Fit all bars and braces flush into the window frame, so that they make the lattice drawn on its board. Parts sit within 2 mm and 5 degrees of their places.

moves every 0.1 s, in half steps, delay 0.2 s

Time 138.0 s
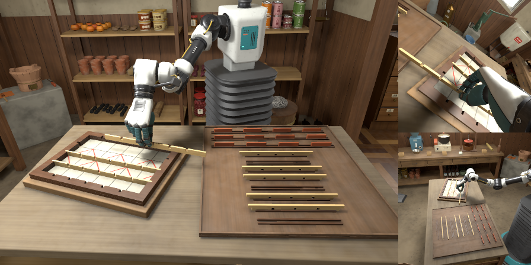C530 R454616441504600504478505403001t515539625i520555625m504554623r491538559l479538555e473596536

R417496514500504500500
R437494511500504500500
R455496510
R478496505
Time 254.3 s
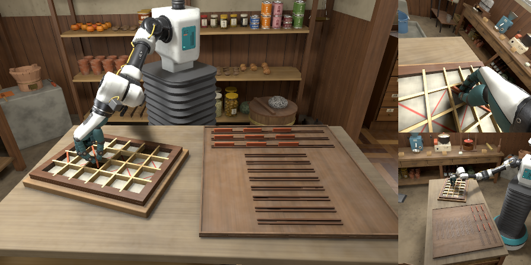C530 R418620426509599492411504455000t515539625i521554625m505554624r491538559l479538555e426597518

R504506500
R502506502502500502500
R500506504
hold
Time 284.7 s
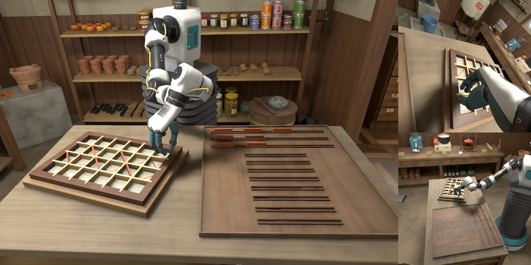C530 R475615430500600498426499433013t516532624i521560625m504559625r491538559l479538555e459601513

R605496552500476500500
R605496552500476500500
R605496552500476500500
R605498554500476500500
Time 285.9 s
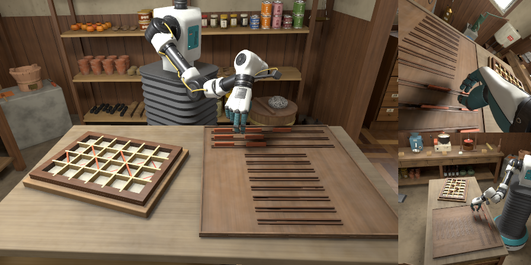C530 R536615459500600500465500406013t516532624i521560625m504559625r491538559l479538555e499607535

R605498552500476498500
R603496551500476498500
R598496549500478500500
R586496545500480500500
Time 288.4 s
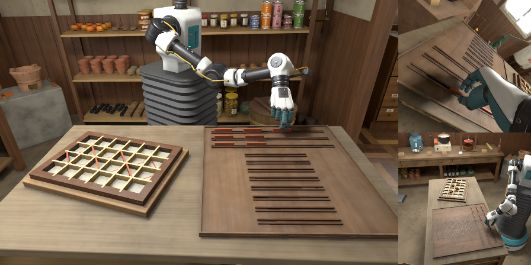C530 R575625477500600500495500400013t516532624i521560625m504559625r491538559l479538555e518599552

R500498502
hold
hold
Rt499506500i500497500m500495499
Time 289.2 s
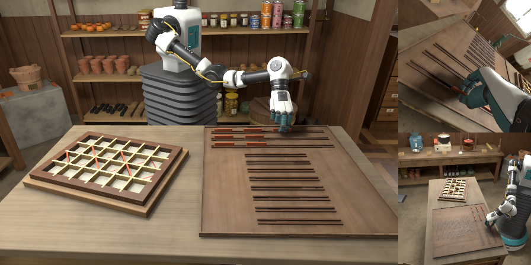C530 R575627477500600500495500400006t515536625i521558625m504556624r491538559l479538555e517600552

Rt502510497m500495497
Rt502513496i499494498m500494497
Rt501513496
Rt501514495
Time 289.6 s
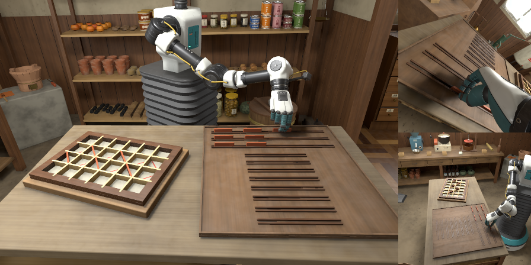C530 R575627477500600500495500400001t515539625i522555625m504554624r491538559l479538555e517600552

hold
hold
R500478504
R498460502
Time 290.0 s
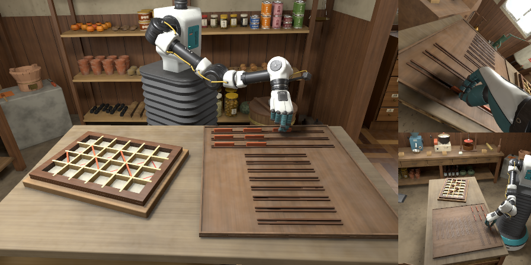C530 R575627477500600500495500400000t515539624i521555625m504555624r491538559l479538555e517600552

R484438495498504498500
R465436486498508498500
R435450473498516498500
R412474461500522498500
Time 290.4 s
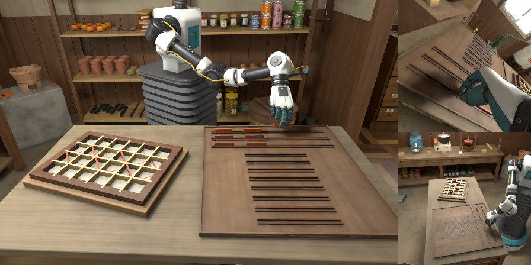C530 R574621477500600500494500400000t515539624i521555625m504554623r491538559l479538555e518599552

R396494454500526498500
R396496454498526498500
R398496455498526498500
R396496454498528498500
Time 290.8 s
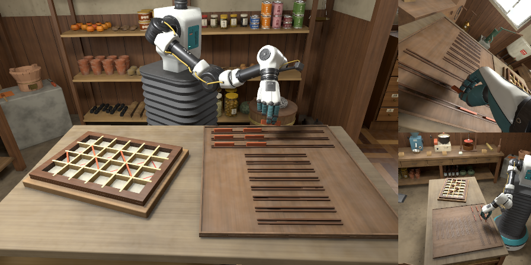C530 R559615470502600499481500402000t515539624i521555625m504554623r491538559l479538555e513602546

R396498454498526496500
R396498456498526496500
R396496456498526498500
R398496455498528498500
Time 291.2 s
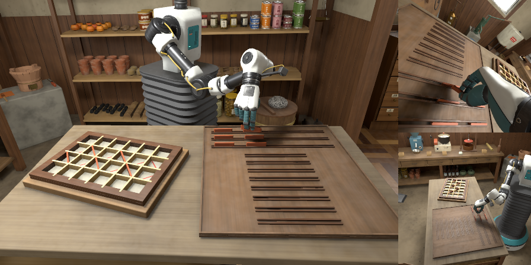C530 R540615460504600498464499407000t515540624i521555625m504554623r491538559l479538555e502607538

R398496455498526498500
R398496455498526496500
R396496454498526496500
R396496454498528498500
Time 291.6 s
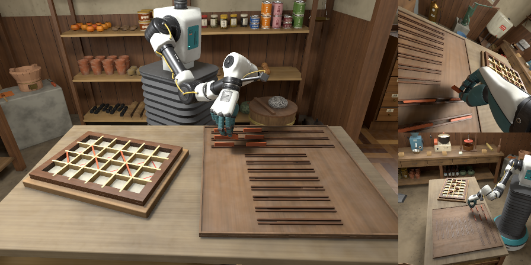C530 R520616451506600496448499414000t515540624i521555625m504554623r491538559l479538555e489610530

R396496456500526498500
R396496456500526498500
R396496454498526496500
R398498455498526498500
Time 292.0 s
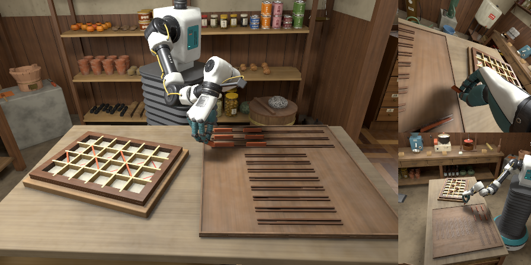C530 R500616442507600494434500425000t515540624i521555625m504554623r491538559l479538555e475609522

R400496457498526498500
R402496459498526498500
R410496461498524496500
R424496468498520498500
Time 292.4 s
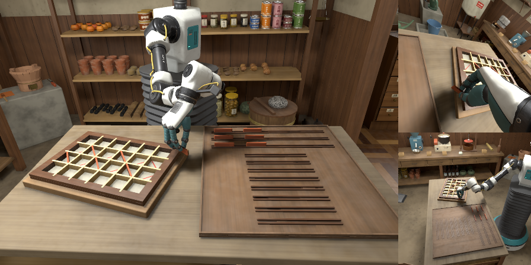C530 R480616432508599492422501437000t515540624i521555625m504554623r491538559l479538555e461604515

R443496477498514498500
R461496486498510500500
R476494493498506500500
hold
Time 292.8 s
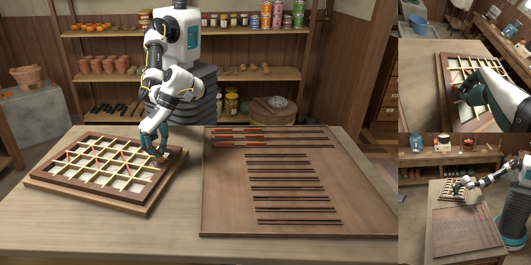C530 R465616425509599491414503448000t515540624i521555625m504554623r491538559l479538555e453600511

hold
hold
hold
hold
hold
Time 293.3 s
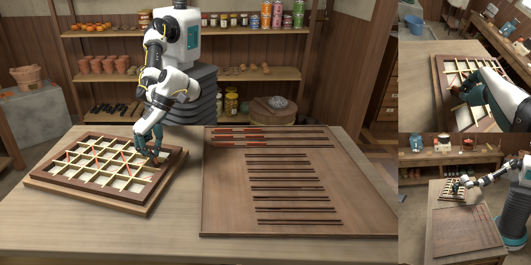C530 R462616424509599490413502451000t515540624i521555625m504554623r491538559l479538555e451599511

R502496504
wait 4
R500498504498502502500
R502500504494502504500
R504502504494502506500
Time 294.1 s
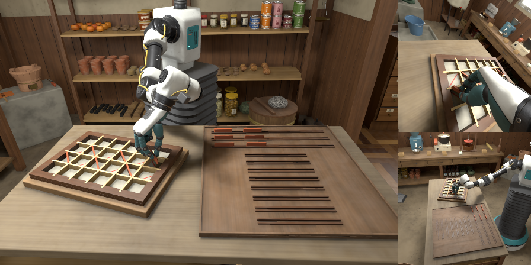C530 R463616424509599490413502451000t515540624i521555625m504554623r491538559l479538555e451599511

R502500504494502506500
R500502504
R500504504
R500506504498500500500
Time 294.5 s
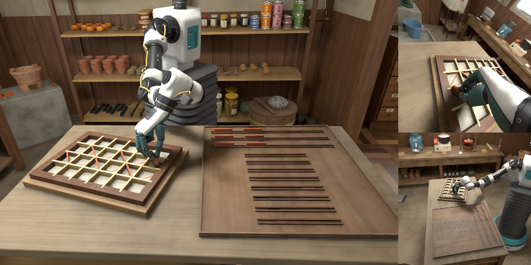C530 R463617424505599486412498452000t515540624i521555625m504554623r491538559l479538555e452600512

R500508504496500500500
R498506506494500498500
R496502508
R495498510
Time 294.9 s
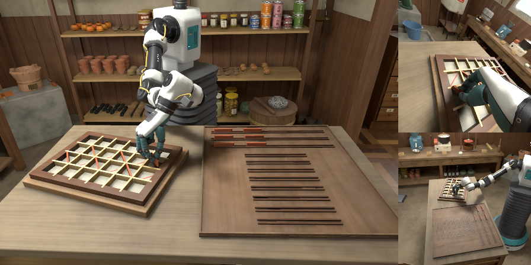C530 R463619424505599484412497452000t515540624i521555625m504554623r491538559l479538555e452602513

R498496508504500502500
R500500504510500505500
R502502500516500507500
R502506498518500509500
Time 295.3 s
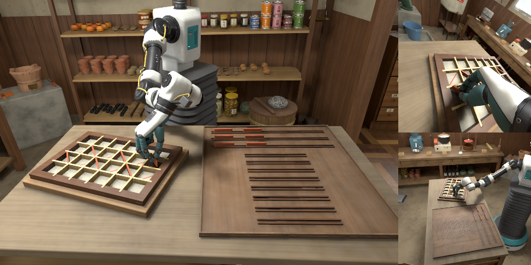C530 R462619425505599484412497452000t515540624i521555625m504554623r491538559l479538555e449602513

R502506498516500509500
R502506500512500507500
R502504500508500502500
R502506500
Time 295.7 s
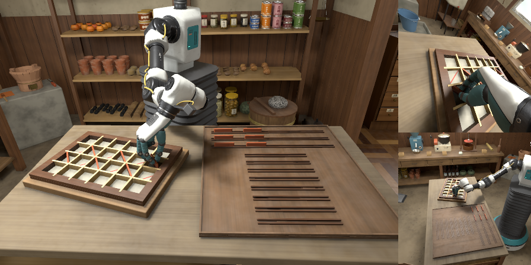C530 R463621424500600495412497452000t515540624i521555625m504554623r491538559l479538555e457600512

R500506502
hold
hold
hold
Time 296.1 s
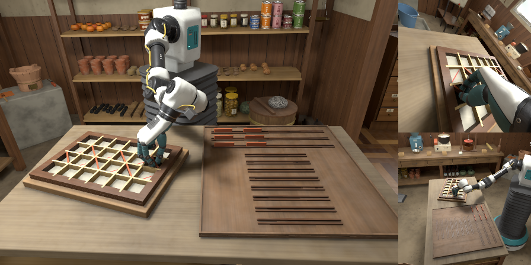C530 R463623424499600498412498452000t515540624i521555625m504554623r491538559l479538555e460599511

hold
Rt501496500i500503500m500503500
Rt503497499i499503500
Ri499503500
Rt502496499i499503500m500503500
Rt498494501i501503500m500503501
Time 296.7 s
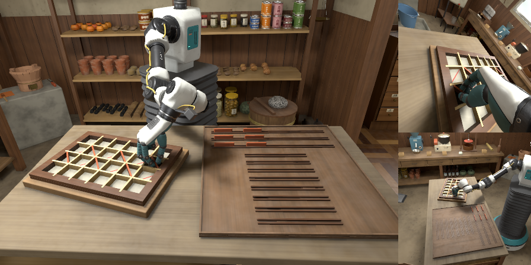C530 R463623424499600498412498452005t516537624i521557625m504556623r491538559l479538555e459599511

Ri501501500
Rm500501501
Rm500500501
Rt499500500
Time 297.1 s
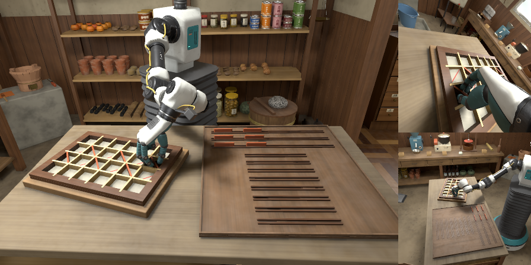C530 R463623424499600498412498452013t516532624i521560625m504559624r491538559l479538555e459599511

Rm500500501
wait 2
R500478504
R506462504500498500500m500501500
R531452514500488500500
R565462525500478500500
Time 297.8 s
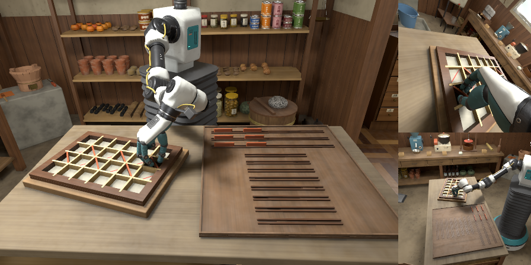C530 R463620424499600498412498452014t515531625i521560625m504560626r491538559l479538555e460598511

R592476537500468500500
R606488542500464502500
R612496542502460500500m500499500
R612498542502460500500
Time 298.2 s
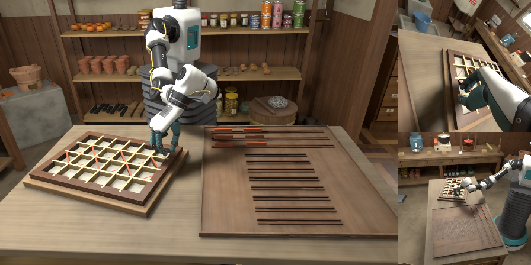C530 R475615429499600498421498439014t515531625i521560625m504560625r491538559l479538555e464599512

R610496542500460500500
R610498542500462500500
R610496542500462500500
R610496542502462498500
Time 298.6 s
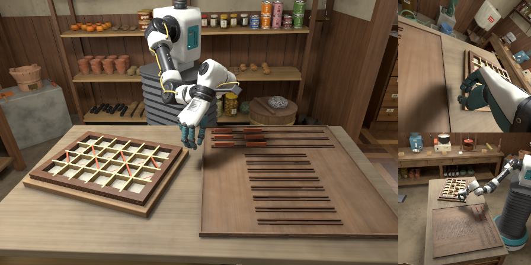C530 R497615436499600498440498420013t515531625i521560625m504559625r491538559l479538555e475604518

R610496542502460498500
R610498540502460500500
R610498540500462500500
R608496540500464500500
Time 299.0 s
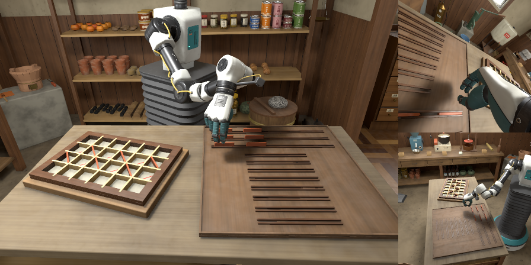C530 R519615444500600499462499407013t515531625i521560625m504559625r491538559l479538555e487606525

R598496537500466498500
R582496532500470498500
R563496525500478498500
R543498518500484500500
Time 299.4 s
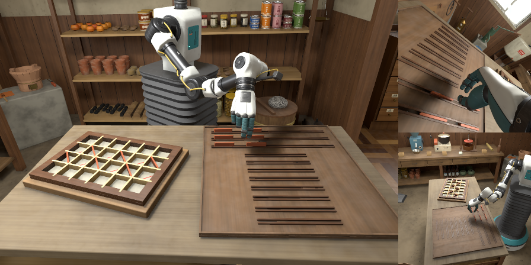C530 R539615451500600500485500401013t515531625i521560625m504559625r491538559l479538555e498605532

R523496511
R510496507500496500500
hold
hold
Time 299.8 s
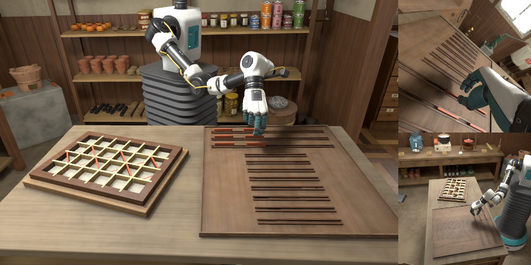C530 R547616454500600500495500400013t515531625i521560625m504559625r491538559l479538555e503603535

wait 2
R498510502
R498524502
R498540504
R500544504
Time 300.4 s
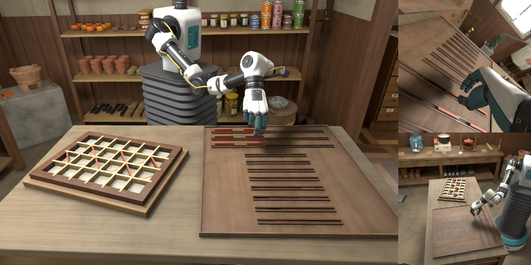C530 R547616454500600500495500400013t515531625i521560625m504559625r491538559l479538555e503603535

R500542504
R500530502
R500516502
hold
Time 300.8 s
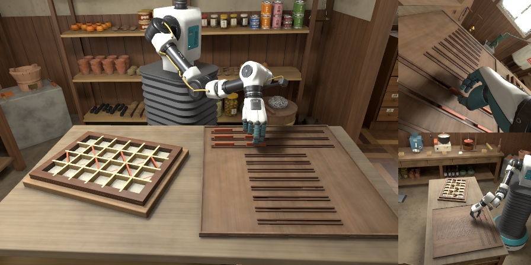C530 R546625454500600500495500400013t515531625i521560625m504559625r491538559l479538555e501607536

hold
hold
Rt500506500i500497500m500494498
hold
Rt500507500i500496500m500494498
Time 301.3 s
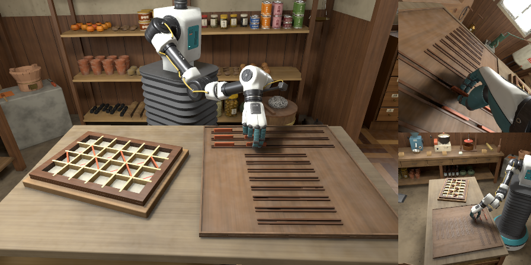C530 R546627454500600500495500400013t515531625i521560625m504559625r491538559l479538555e500608537

Rt501508499i500495499m500495498
Rt501511497i500495498m501494497
Rt501513496i500494498
Rt500513496i500494498
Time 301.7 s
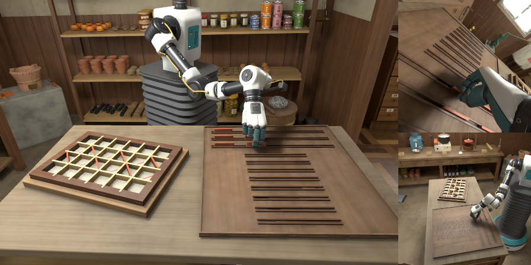C530 R547627454500600500495500400003t515537625i521555625m504554624r491538559l479538555e500608537

Rt500514496
Rt500514495
Rt500515495
hold
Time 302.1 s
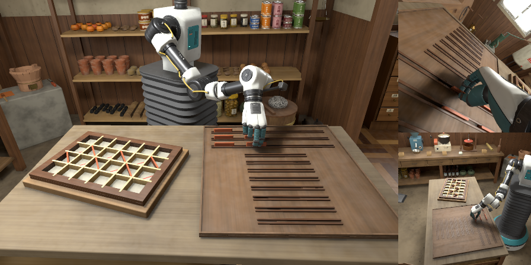C530 R547627454500600500495500400000t515539625i522554625m505554624r491538559l479538555e500608537

hold
R500478502
R498460502
R486436495500494498500
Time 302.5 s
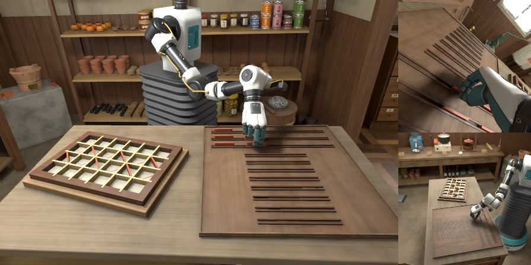C530 R547627454500600500495500400000t515539625i522554625m505554624r491538559l479538555e500608537

R470434490502488498500
R447450475502476496500
R428476466502468496500
R416494460502462496500
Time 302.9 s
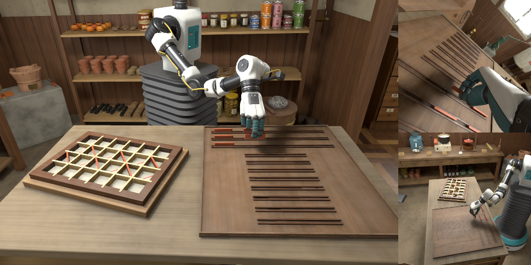C530 R543617452501600500500500400000t515539625i522555625m505554624r491538559l479538555e500605534

R416496460502460494500
R416496460502460494500
R418498462502460494500
R418496460502460494500
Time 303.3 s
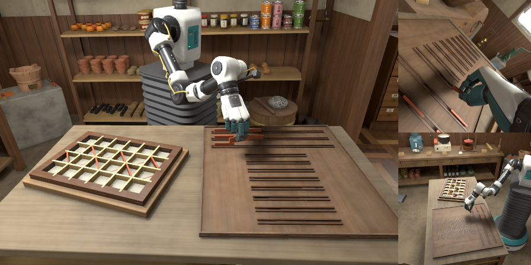C530 R528616444504600503525502403000t515539625i522555625m505554624r491538559l479538555e483608524

R418498460502460494500
R418496460502462494500
R418498462502462494500
R418496462504462494500
